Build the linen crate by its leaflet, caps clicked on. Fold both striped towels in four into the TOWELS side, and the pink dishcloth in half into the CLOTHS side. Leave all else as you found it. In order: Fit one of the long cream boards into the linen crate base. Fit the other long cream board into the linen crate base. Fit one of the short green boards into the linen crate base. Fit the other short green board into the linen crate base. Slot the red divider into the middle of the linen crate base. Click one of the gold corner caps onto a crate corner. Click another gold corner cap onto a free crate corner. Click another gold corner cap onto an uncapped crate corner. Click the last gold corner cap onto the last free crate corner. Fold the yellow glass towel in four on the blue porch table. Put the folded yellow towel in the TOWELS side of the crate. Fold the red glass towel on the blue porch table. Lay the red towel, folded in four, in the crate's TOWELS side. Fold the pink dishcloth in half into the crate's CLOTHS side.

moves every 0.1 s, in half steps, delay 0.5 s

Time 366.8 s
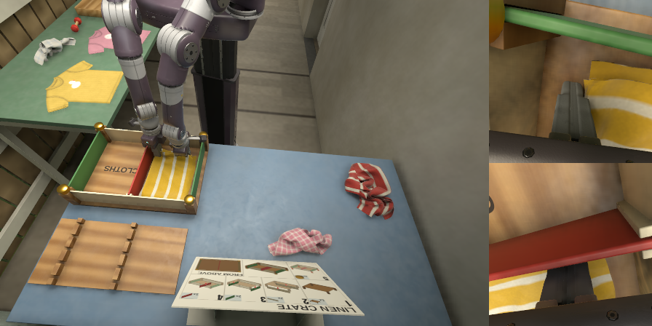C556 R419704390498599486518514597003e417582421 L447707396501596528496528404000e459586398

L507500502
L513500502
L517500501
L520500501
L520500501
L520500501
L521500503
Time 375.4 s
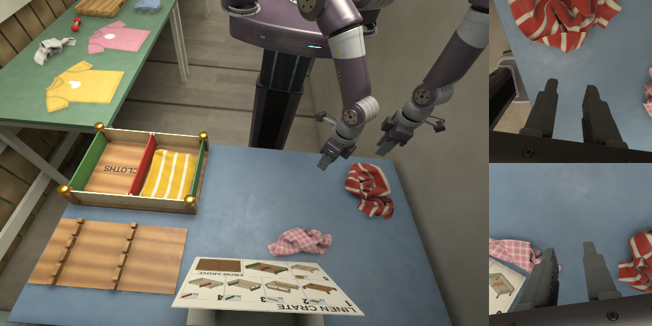C556 R579651352500600500569500573030e548550395 L627646365500600500461500408030e620521384

hold
B500502500
B500503500
B500504500
B500505500
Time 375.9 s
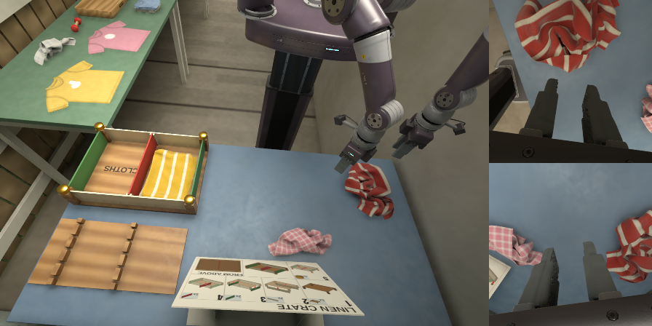C556 R589651351500600500568500573030e556549394 L636646364500600500461500408030e627521383

B500507501
B500507501
B500507501
B500508501
B499509501
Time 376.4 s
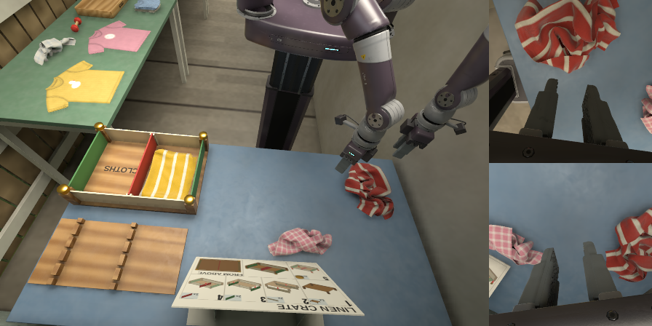C556 R590651350500600500568500573030e558550394 L637646364500600500461500408030e629522382

B499509501
B500510501
B500510501
B500510501
B500511501
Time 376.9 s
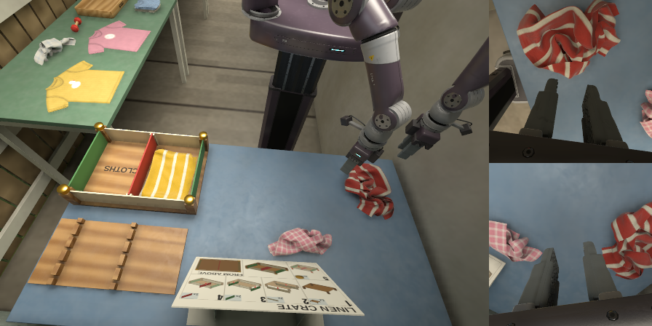C556 R594651350500600500568500573030e562550393 L642646363500600500462500408030e634522382

B500511501
B499510501
B499510501
B500510501
B500510501
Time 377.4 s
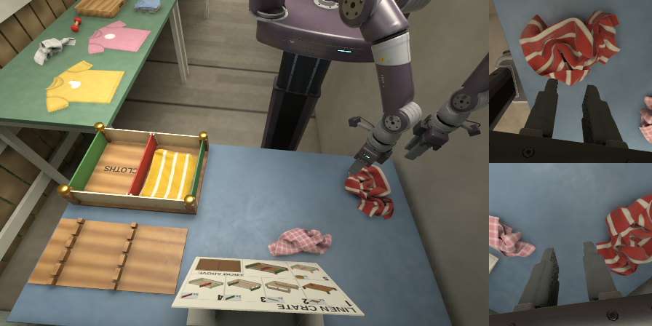C556 R600651349500600500568500574030e568550392 L648646363500600500462500407030e640522381

B500509501
B500508500
B500508500
B500507501
B500506501
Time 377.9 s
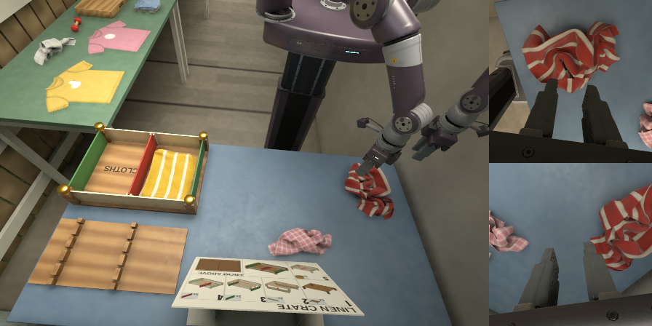C556 R606651349500600500567500574030e574550391 L654646363500600500462500407030e646522381

B499506501
B499505500
B500504500
hold
B500502500
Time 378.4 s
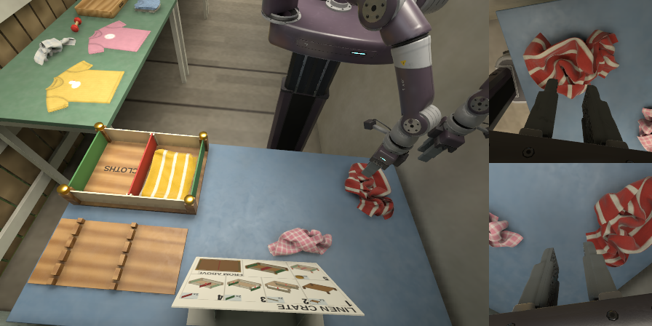C556 R611651348500600500567500574030e578550390 L658646362500600500463500407030e650522380

hold
hold
B500501501
B500502501
B500503500
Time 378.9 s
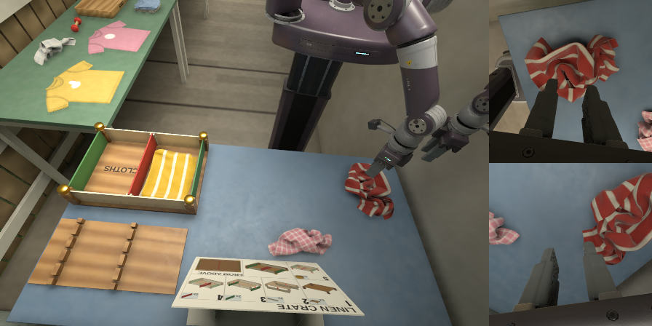C556 R613651348500600500567500574030e580550390 L661646362500600500463500407030e652522380

B500504500
B500505500
B500505501
B500505501
B500504500
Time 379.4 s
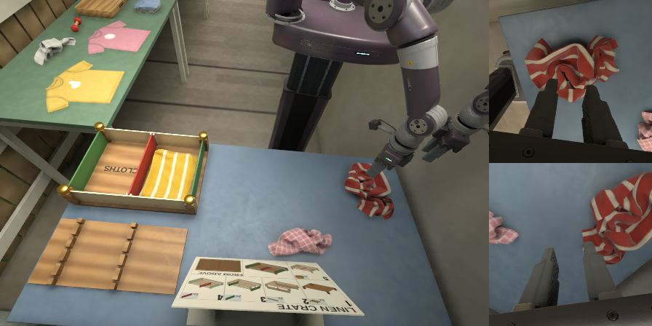C556 R614651348500600500567500574030e581550390 L661646362500600500463500407030e653522380

B500504500
B500504501
B500503500
B500502500
hold
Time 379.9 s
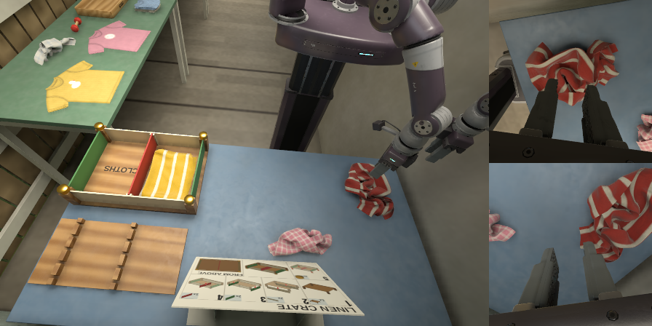C556 R617651347500600500567500574030e584550390 L664646361500600500463500407030e656522380

hold
hold
L500498503500500500500
hold
hold
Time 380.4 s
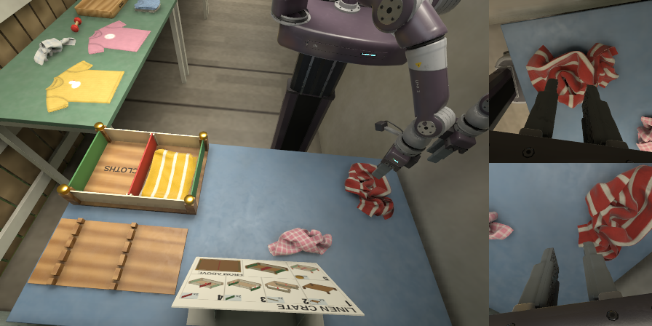C556 R619651347500600500567500574030e585550389 L666646361501600500463500407030e657522379

hold
hold
hold
hold
hold
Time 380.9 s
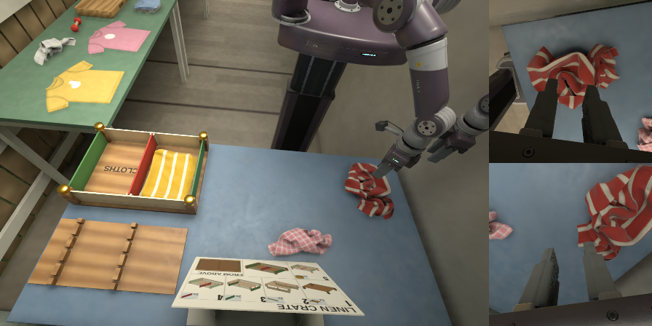C556 R619651347500600500567500574030e586550389 L666646361501600500463501407030e657522379

hold
hold
L500498503500500500500
hold
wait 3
L481496509498500501508
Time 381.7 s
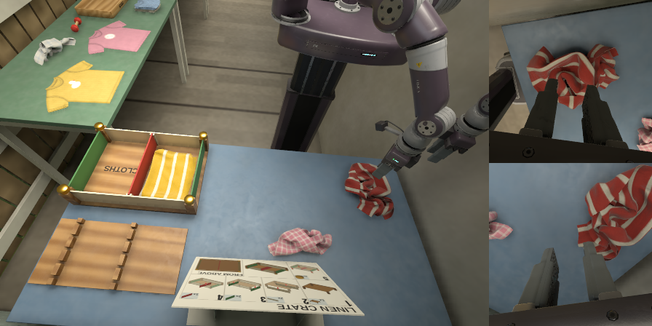C556 R619651347500600500567500574030e586550389 L666646361501600500463501407030e657522379

L462492517500500503500
L448490529
L441490541500498503500
L446490553500494503500
L453488562500492500500
L458488564500492500500
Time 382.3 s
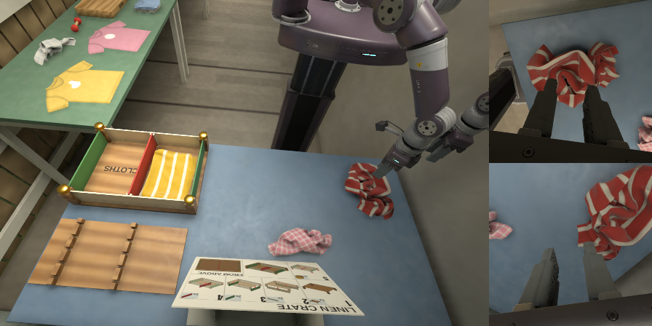C556 R619651347500600500567500574030e586550389 L662646363501600500463500407038e654521380

L461488561501494502500
L468490549501494502500
L477492534
L486496518
hold
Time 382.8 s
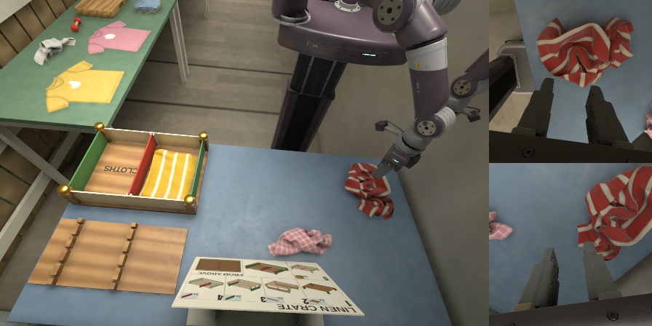C556 R619651347500600500567500574030e586550389 L648643377500600499468499405038e645516385

hold
hold
hold
hold
L497496503
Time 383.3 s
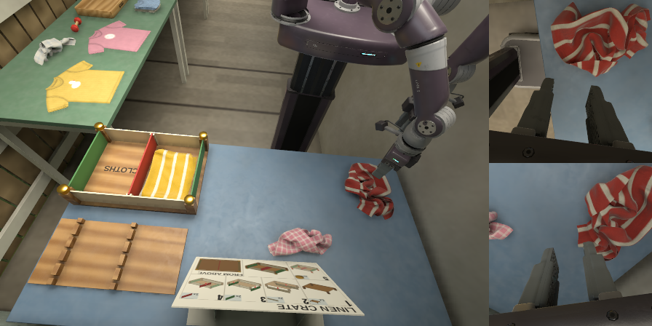C556 R619651347500600500567500574030e586550389 L643642384500600500471500404038e641515392

L495496504
hold
hold
hold
B502504500
B506514500
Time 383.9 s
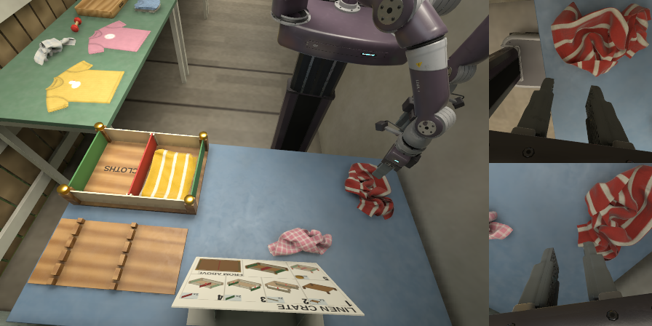C556 R619651347500600500567500574030e586550389 L643642384500600500470500404038e641515393

B511524500
B513527499
B509519500
hold
hold
